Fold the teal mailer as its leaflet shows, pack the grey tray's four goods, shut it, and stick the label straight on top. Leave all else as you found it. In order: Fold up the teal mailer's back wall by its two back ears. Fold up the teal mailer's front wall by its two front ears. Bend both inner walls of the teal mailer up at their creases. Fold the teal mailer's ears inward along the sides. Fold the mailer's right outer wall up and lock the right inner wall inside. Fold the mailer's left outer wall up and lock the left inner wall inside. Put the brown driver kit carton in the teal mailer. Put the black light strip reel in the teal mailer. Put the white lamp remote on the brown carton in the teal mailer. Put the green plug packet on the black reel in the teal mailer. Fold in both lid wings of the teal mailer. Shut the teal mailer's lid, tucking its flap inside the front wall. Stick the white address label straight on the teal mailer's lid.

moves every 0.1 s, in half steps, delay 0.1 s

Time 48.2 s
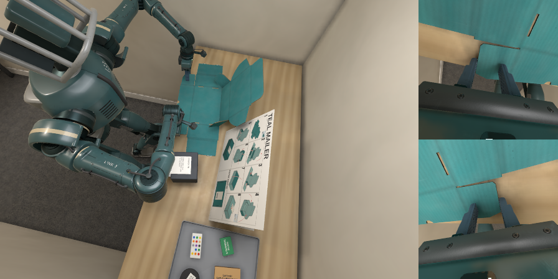C566 R471720356501599516491516402041e463647276 L478721439498599485491484402042e422648493

R502462521527500497500 L498462479471500502500
R500458531531500496500 L495458473469500502500
R499460535532502494486 L492460466469500500486
R501482527522508484500 L493482472476494487500
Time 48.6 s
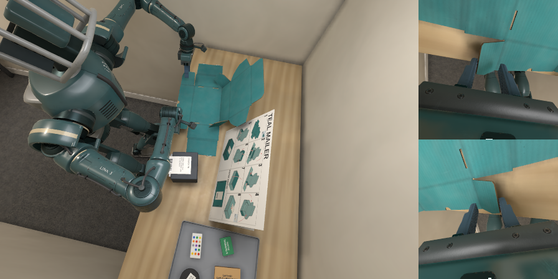C566 R471711360504594533491533406040e460647269 L477712435497594467491467406041e417649494

R499504516510514469500 L495504483483486472500
R495516513505516464500 L496516489487482465500
R498518512505518462484 L498518491487482465484
R498518510505518462500e513528525 L498518491489482465500e426526502
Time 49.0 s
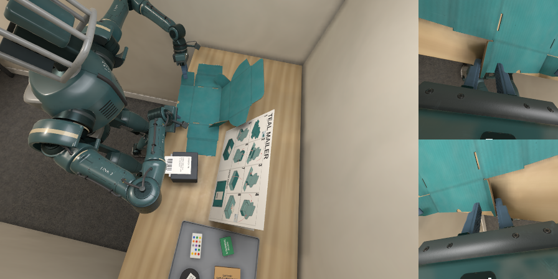C566 R470712363527588539491543410024e460648268 L476713431519588456493457410024e406652496

R498514510505518462500 L496516491489482463500e425528499
R498514510505518462500 L496514491489482463500
R500512508505518464488 L495514493488482467488
R501506506503512476500 L497508495492490478500
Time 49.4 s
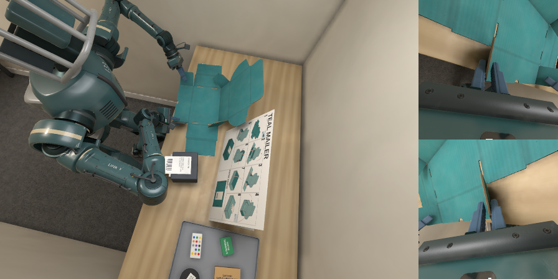C566 R470716365554575537491549413008e463656274 L475717430547575454492452413008e391657496

L498502498
hold
R504502503
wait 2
R508498500512504521500e488492467 L504496499491498523500
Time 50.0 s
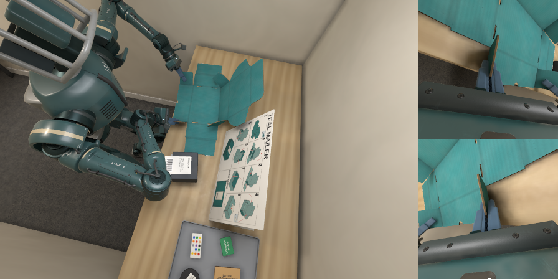C566 R470716366561571536493550413002e464660278 L475717430554571454491451414002e386658496

R511492498525504540500e474482438 L510490502483496546500
R515484495531508549500 L514486501479494553500
R515486495529510549500 L512486500481492553500
R515488497527512548500 L512486500483488554500
